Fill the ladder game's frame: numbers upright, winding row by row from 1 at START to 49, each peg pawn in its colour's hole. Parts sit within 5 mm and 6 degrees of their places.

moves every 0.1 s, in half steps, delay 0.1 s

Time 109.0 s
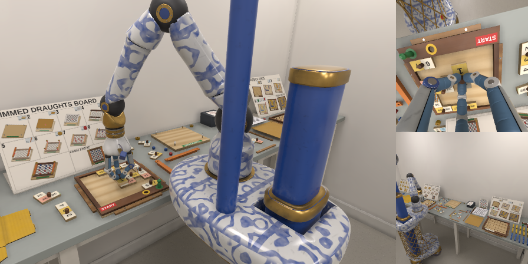C521 R434615435501600500400501502006t500490645i510506645m490506645e482488422

R460530452499502502500
R479532478
R494526495e484516493
R499514502
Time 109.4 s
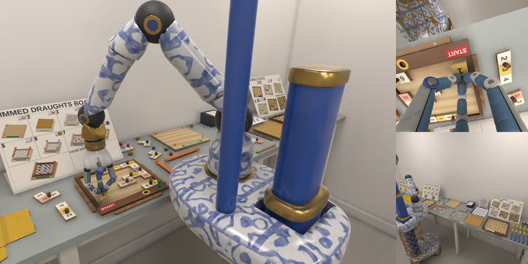C521 R425621423500600500400500505006t500490645i510506645m490506645e475494415

hold
hold
R502500501
hold
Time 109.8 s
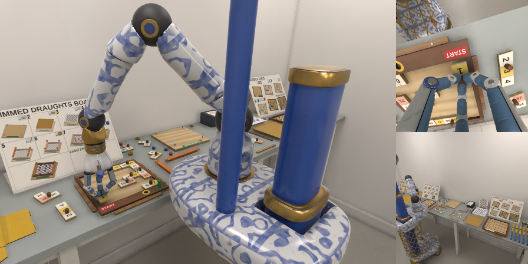C521 R425623423500600500400500505006t500490645i510506645m490506645e474495415

R500500500
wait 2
R502506501500498500500
R502512501500496500500
R502512501
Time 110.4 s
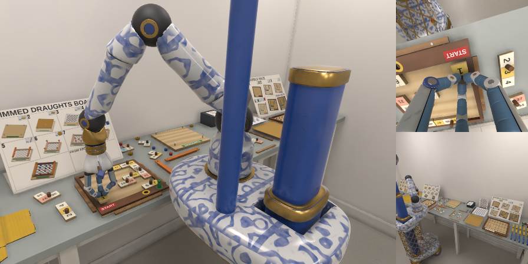C521 R425624423500600500400500504006t500490645i510506645m490506645e473495415

R502510501
R501510498
R499512497
R499510497
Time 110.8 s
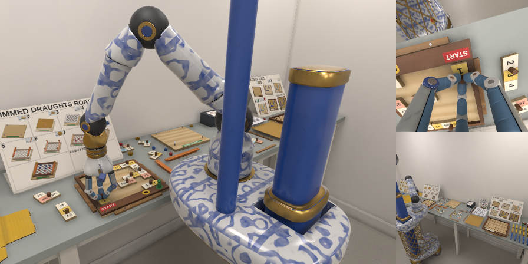C521 R425626423500600500400500504006t500490645i510506645m490506645e471497415

hold
R500500500
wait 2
Rt500507497i491495495m509494495
Rt500501500i499500500m501500500
Rt500499500i501500500m499500500
Rt500499500i501501500m499501500
R500502500t500498499i501501499m499501499
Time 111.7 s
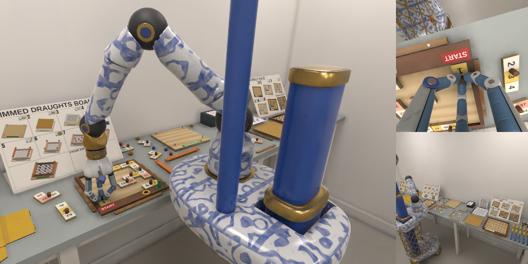C521 R425627423500600500400500504009t500488646i511506646m488506646e471497415

hold
hold
hold
R500490500t500495501i504502501m496502501
R500472500t500494501i505503501
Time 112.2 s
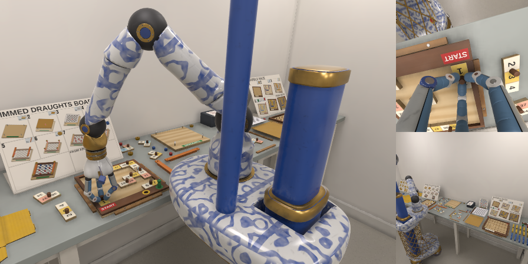C521 R425627423500600500400500504012t500486645i512507645m488507645e471497415

R505458513m495502501
R513452534i503502501m497502501
R525460566501504498500t500499501i502501501
R535476594501508498500
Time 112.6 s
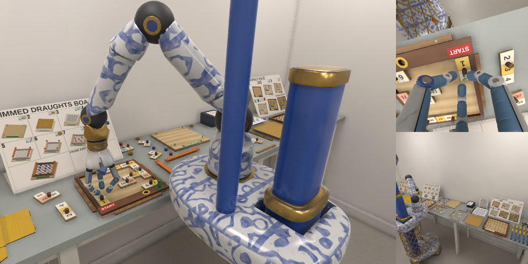C521 R426619426500600500400500504022t500481646i516510646m483509646e476493417

R542490608500510500500t500499500
R545496614500512500500
R545498616500514500500
R545500616501514498500e503500552
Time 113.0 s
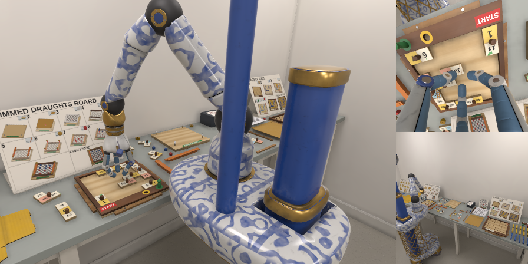C521 R434616449500600500401500511024t500480646i517510647m483510647e480489428

R543500615501514498500e501504551
R543500615500514500500e502506554
R545500616500514500500e505510557
R545500616503514499500e504512559
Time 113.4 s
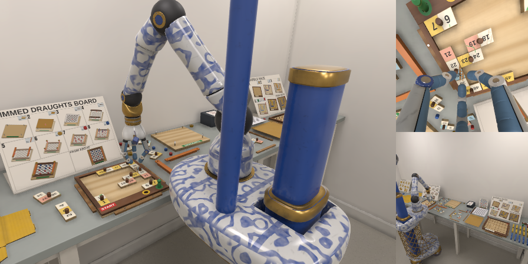C521 R444616477500600499403500522024t500479646i517510647m483510647e481490444

R544502614503512499500e504516561
R543502611502510501500e504520561
R539506600502508501500
R532508584
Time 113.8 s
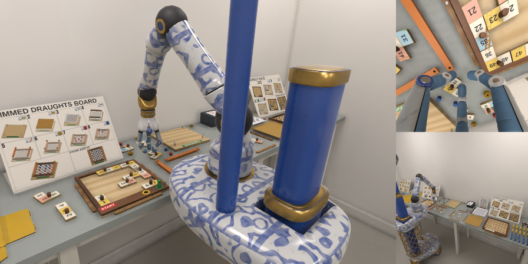C521 R452616499500600499405500530024t500479646i517510647m483510647e482493454

R522512558501502498500
R510518526
R502516505
R500508500502500501500
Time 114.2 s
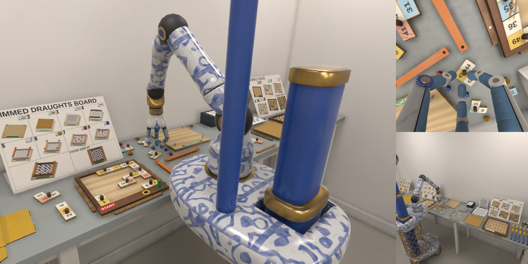C521 R457619512500600499405501532024t500479646i517510647m483510647e481497463

hold
hold
hold
hold
R494502504
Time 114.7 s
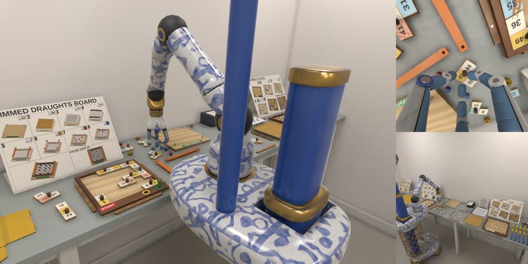C521 R457620512500600500405500532024t500479646i517510647m483510647e481498463

R488508508
R490524507
R497538503t500502500i498498500m502499500
R499534502t500507500i496497500m504497500
